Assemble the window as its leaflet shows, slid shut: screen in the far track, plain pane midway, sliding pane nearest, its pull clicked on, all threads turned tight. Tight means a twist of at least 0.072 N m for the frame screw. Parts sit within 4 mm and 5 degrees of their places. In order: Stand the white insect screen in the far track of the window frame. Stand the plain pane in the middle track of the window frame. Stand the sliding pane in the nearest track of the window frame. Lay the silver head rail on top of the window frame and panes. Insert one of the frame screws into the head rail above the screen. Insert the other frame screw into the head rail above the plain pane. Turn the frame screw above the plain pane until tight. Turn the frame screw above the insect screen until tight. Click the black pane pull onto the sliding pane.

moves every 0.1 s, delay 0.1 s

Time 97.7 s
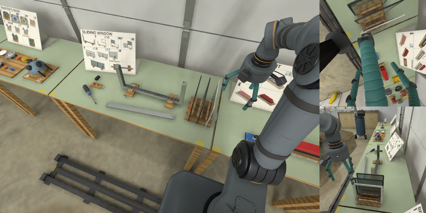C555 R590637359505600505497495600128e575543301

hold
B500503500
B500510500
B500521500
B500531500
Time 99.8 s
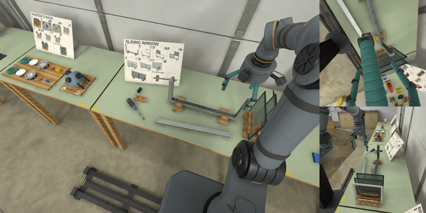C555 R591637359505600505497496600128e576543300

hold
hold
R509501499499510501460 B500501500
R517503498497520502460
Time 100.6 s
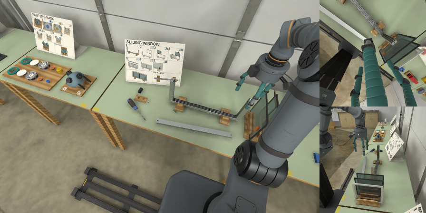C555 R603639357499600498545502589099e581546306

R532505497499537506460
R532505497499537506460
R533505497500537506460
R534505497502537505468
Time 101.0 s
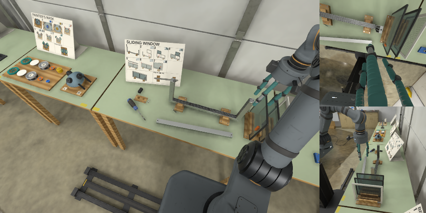C555 R619641356487599500589512544059e597551309

R534505497503537505500
R533504497504536505500
R534504498504537505500
R534504498505537504500
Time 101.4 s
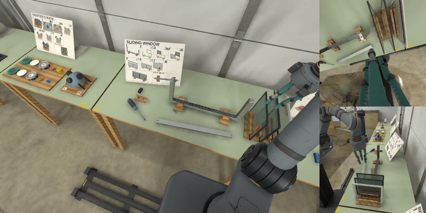C555 R632643355482598511598518496036e605554307

R534505498506537503500
R534504498506537502500
R535504498506537502500
R535505498507537501500
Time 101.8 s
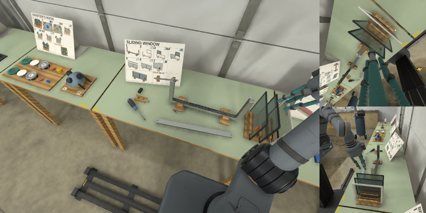C555 R648645354488595528579526445036e611555302

R535507498507537499500
R533508498506536498500
R526511498505532498500
R518514499505527498500
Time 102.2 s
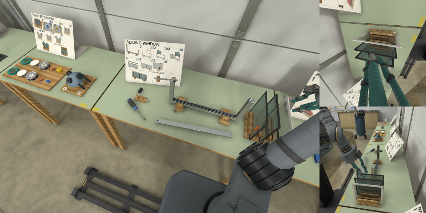C555 R663649353507592538539533414036e612555299

R509515500503516498500
R502512500501507498500
R499507500500502499500
R499503501
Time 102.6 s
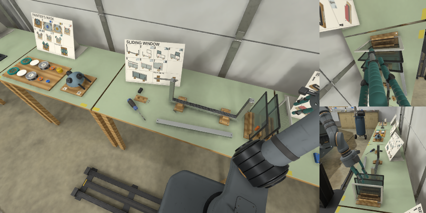C555 R667654353517590539519536409036e611555300

hold
hold
hold
R499500500
hold
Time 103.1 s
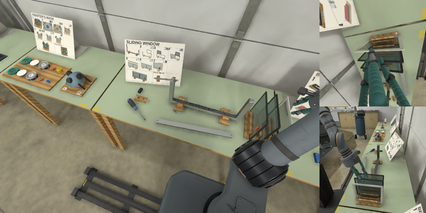C555 R667655353517591539520536409036e611556300

hold
hold
R501512503500500501500
R502523507500499501500
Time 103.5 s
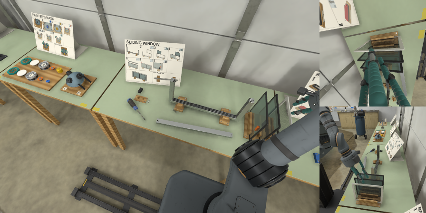C555 R667655353517591539520536409036e611556300

R503526508500499501500
R503525507
R502523505
R501521504501500500500
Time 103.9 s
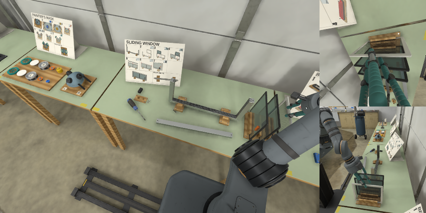C555 R668667356515591539520536409036e616562304

R501517503
R501512502500500500500
R500506501
R500501500
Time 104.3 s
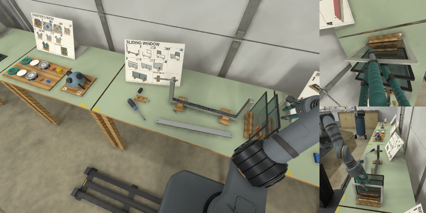C555 R668674357514591539520536409036e619566307

hold
R500500500500500500464
hold
R500500500
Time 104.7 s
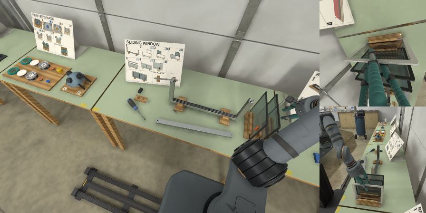C555 R668674357514591539520536409034e620566307

hold
hold
hold
hold
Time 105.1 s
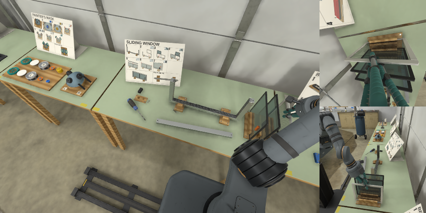C555 R668674357514591539520536409011e620566307

hold
hold
hold
hold
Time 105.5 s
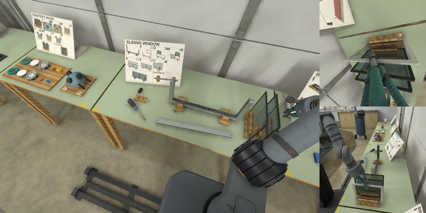C555 R668674357515591539520536409010e619566307

hold
R499489500
R499476500
R499463500
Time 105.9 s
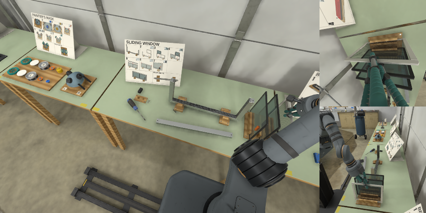C555 R668671357515591539520536409010e618565306

R500454500
R501449500
R501449499
R501448499
